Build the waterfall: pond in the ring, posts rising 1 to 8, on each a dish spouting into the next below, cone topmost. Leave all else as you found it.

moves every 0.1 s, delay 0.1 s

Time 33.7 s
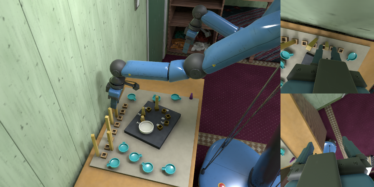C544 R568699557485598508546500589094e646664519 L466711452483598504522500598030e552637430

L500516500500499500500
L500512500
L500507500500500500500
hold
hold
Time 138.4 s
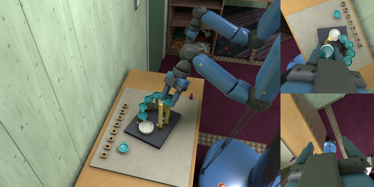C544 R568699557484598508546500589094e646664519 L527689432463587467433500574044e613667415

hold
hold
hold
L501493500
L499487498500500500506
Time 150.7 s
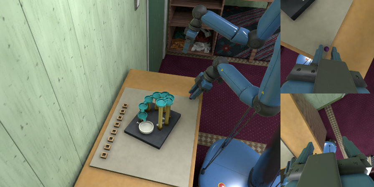C544 R568699557485598508546500589094e646664519 L565727482450587498495500600030e619667408

L500500500500500500497
L500500500500500500497
L500499500500500500497
L500499500500500500497
L500500500500500500497
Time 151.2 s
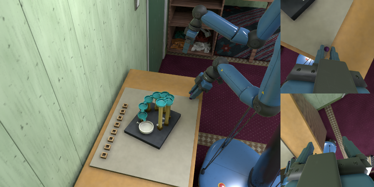C544 R568699557485598508546500589094e646664519 L565727482450587498495500600022e619667408

L500500500500500500497
L500500500500500500497
L500500500500500500497
L500500500500500500497
L500499500500500500497
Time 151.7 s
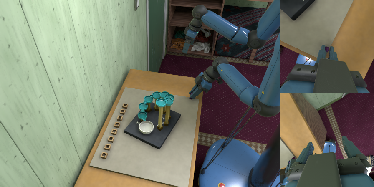C544 R568699557485598508546500589094e646664519 L565727482450587498495500600015e619667408

L500499500500500500497
hold
L500500500500500500497
L500499500
L500494500
L500486500
L498477499
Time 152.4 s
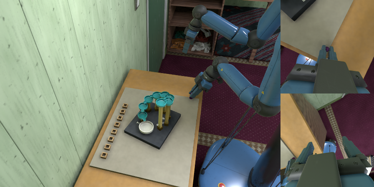C544 R568699557485598508546500589094e646664519 L565726482450587498495500600012e619667408

L494469498
L484464495
L475462492
L467465490
L462469488500500501500
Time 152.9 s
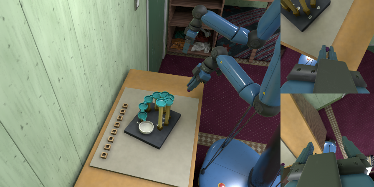C544 R568699557484598508546500589094e646664519 L559709480450587498496500600012e619667408

L460473485
L460475483
L462476479
L464475475
L469474471
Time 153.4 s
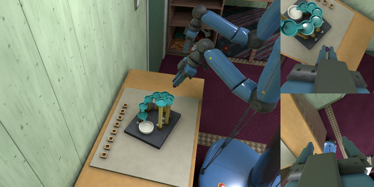C544 R568699557485598508546500589094e646664519 L538694471450587499496499600012e617667414

L473474467
L478474463
L483475460499500500500
L486477458
L487479457
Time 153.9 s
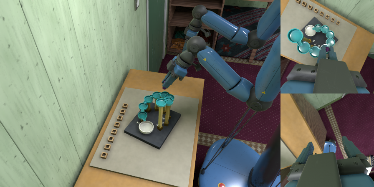C544 R568699557485598508546500589094e646664519 L525680451450587499496499600012e614667415

L489483458
L492489462
L495496470
L498500479
L499501489
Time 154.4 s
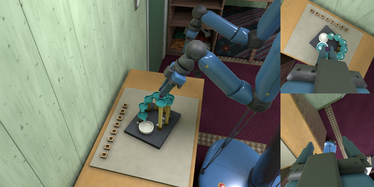C544 R568699557485598508546500589094e646664519 L520672430450587499496500600012e613667414

hold
hold
hold
L501507500500500499500
L501513500500500498500
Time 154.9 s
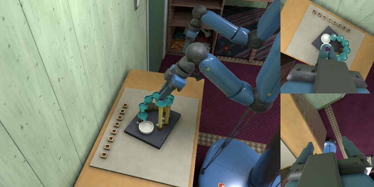C544 R568699557485598508546500589094e646664519 L520673427450587498496500600012e614667414

L500512500
L500509501
L500507500
L500505500
hold
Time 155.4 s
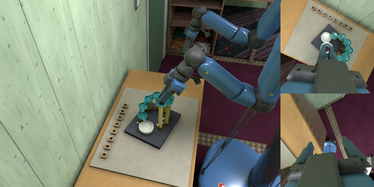C544 R568699557485598508546500589094e646664519 L520679427452588498496500600012e616667413

hold
hold
L500500500500500500509
hold
hold
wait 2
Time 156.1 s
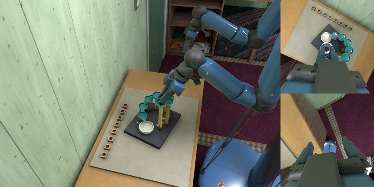C544 R568699557485598508546500589094e646664519 L520679427452587498496500600021e616667413

hold
L500497500
L501493500
L501488500
L500484500
L503480500501500500540
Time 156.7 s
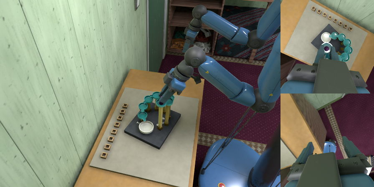C544 R568699557485598508546500589094e646664519 L520676427452587498496500600021e615667413

L510478499502500502540
L512479508502500504540
L509481526502500505540
L503486541503500505540
L496494549503500505540
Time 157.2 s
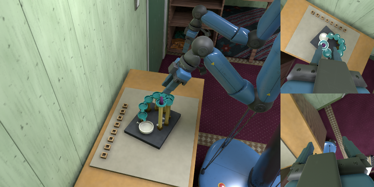C544 R568699557485598508546500589094e646664519 L524665433447585501496497600040e613667414

L492501549503500505540
L490504545504501505500
L490505536504501505500
L492504525503500505500
L495502514502500504500
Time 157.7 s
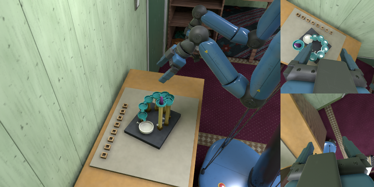C544 R567699557485599508546500589094e646664519 L519665457439579505497491600094e609667418

L498500506
hold
hold
hold
hold
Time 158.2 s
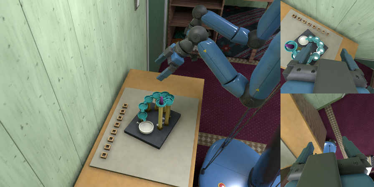C544 R568699557485598508546500589094e646664519 L518666461436577506497489599094e609666419

hold
hold
hold
hold
hold
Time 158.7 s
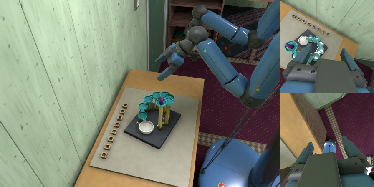C544 R568699557485598508546500589094e646664519 L518666461436577506497489599094e609667419

hold
hold
hold
hold
hold
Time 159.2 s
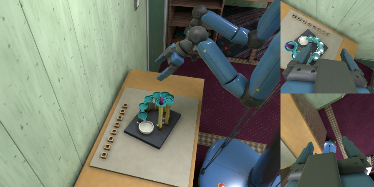C544 R568699557485598508546500589094e646664519 L518666461436577506497489599094e609667419

done
